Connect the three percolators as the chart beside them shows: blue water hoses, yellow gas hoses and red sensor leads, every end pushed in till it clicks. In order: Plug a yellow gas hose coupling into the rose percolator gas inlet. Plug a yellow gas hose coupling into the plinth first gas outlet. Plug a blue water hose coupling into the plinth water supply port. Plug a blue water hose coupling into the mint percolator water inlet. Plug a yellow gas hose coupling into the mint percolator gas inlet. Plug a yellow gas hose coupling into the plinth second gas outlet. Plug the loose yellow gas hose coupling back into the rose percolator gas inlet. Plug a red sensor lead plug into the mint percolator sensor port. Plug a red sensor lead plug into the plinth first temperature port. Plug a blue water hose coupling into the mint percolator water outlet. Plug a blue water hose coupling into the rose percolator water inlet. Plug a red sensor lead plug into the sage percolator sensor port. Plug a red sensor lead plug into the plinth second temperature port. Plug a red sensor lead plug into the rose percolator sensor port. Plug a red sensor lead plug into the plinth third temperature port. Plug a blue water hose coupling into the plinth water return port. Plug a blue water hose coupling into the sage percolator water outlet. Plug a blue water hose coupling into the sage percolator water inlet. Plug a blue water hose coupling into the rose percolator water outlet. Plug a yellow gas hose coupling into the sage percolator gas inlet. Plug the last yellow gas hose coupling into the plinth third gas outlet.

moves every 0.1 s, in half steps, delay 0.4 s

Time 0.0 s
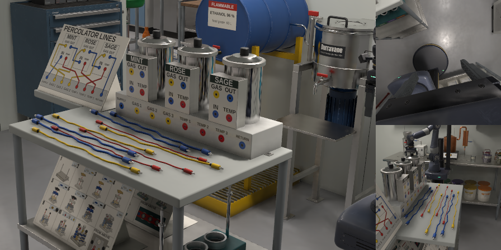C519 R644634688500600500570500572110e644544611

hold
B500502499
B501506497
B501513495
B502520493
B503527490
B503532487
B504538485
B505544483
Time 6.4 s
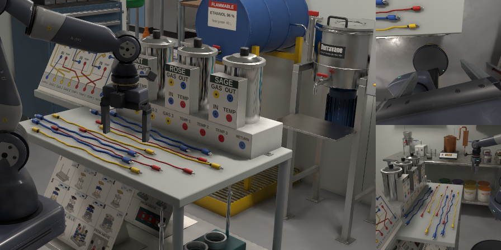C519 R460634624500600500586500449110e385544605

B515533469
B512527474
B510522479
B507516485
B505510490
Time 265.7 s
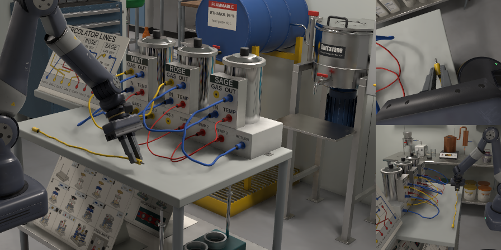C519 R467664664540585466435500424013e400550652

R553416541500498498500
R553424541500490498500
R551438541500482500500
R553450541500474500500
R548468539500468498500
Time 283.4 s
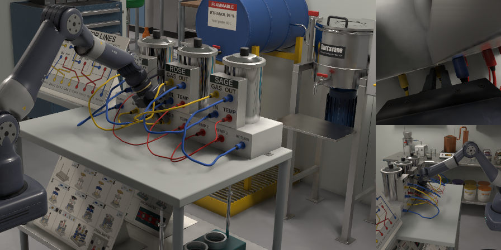C519 R483666750553585505567463436013e412572687

R504498500502502498510
R502498500504500496500
R498498494508494492500
R493498488513490487500
R493496490511492489500
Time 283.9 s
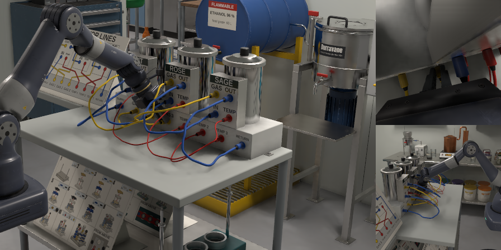C519 R483666750553584507567463435017e411572687

R494498494508494494500
hold
hold
hold
R500498498500500500477
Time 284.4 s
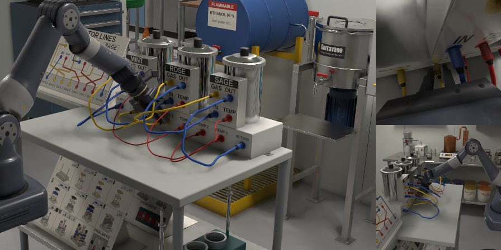C519 R482665748559579516567462436023e410569684

hold
hold
hold
hold
hold
R502498500
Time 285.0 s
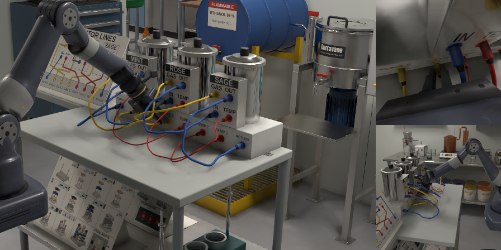C519 R482666748559578517568463437014e409568683

R506498504
R510498507
R515498513
R517498515
hold
R513500509
R508500506
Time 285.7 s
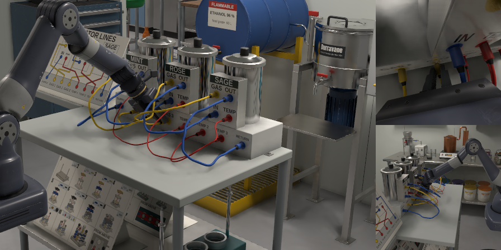C519 R482666748559579516568463437013e410569684

R506500504
hold
R506498504
hold
hold
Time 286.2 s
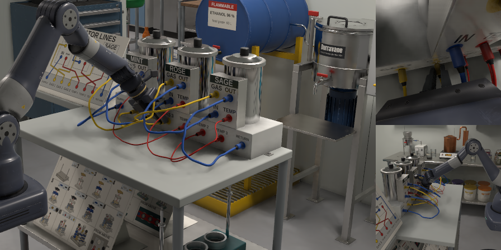C519 R482666748559579516568463437013e409568684

R510500507504500496500
R513500511508500494500
R515500513
R519500515506498496500
R517498513502498500500
R515496511498500502500
R515496511494500504500
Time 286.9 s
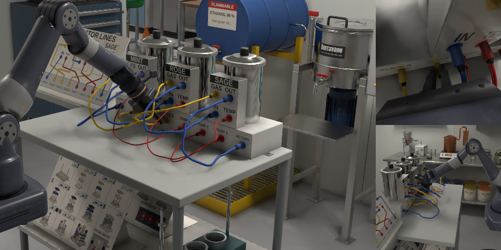C519 R482666749560578517567462436013e409568684

R515496511494498504500
R511496509
R506496506504498496500
R504498502508500494500
R500498498508500494500
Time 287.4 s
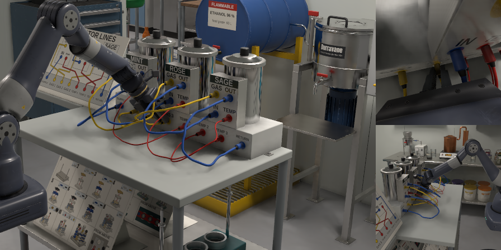C519 R483666749557581514568463437013e410570685

hold
hold
R500496498502500500511
hold
hold
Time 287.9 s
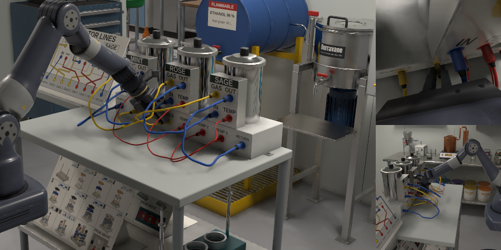C519 R483666749559579517568463437013e410569684

hold
hold
R494492496
R488484495
R480470493
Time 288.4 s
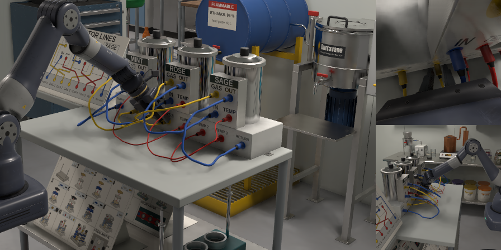C519 R483666749559579517568463436024e410569684

R474458494502500502500
R470448500506500508500
R468440504511500511500
R468430506513500513500
R472424506513500515500
R476416505515500515500
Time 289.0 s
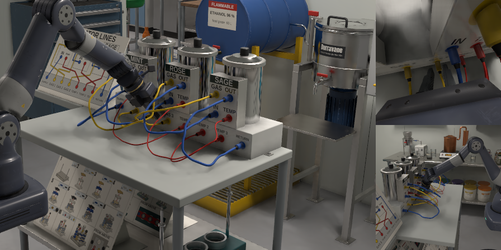C519 R478658748558579518568465436024e405563679

R478410501515500515500
R480402497513500517500
R479404489511500517500
R473408480509500517500
R464420466505500516526
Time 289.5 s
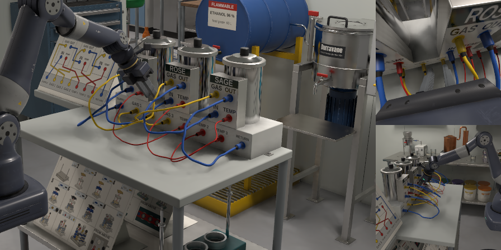C519 R470638750547583529572483432024e398555668

R453438447501500514500
R442454431497500510500
R435468424492500508500
R431476420490500509522
R429490418490500509500
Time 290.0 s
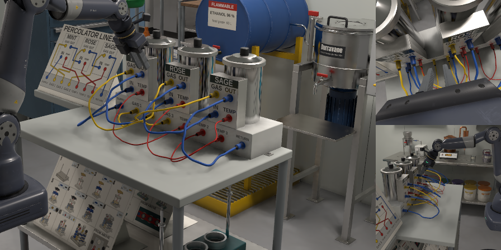C519 R462614745534587535573499432034e391548656

R427500420490500509500
R427506420490500509500
R431508424492500506500
R448508441494500504500
R466506460494500504500
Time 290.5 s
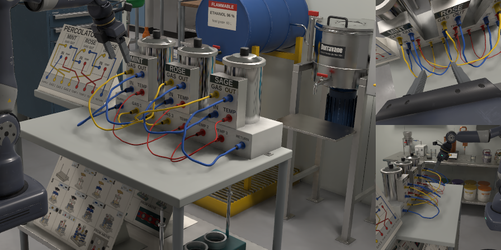C519 R444608724527592530573501432070e377544637

R483506479
hold
hold
hold
hold
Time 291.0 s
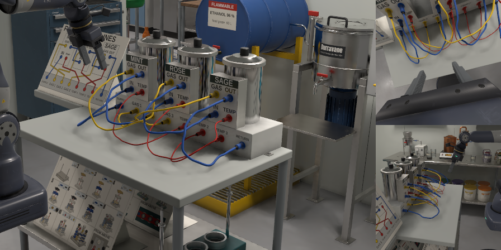C519 R429609709522594525574501432070e369544625

hold
hold
hold
hold
hold
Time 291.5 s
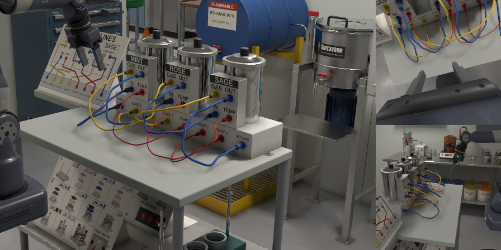C519 R429610708522594525573500432070e369544626

hold
hold
hold
hold
hold
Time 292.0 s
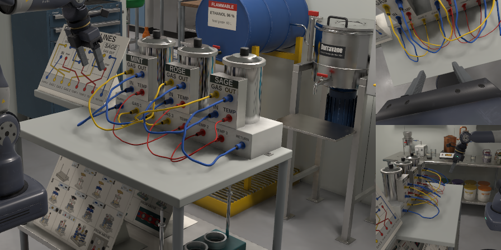C519 R429610708522594525573500432070e369544626

done
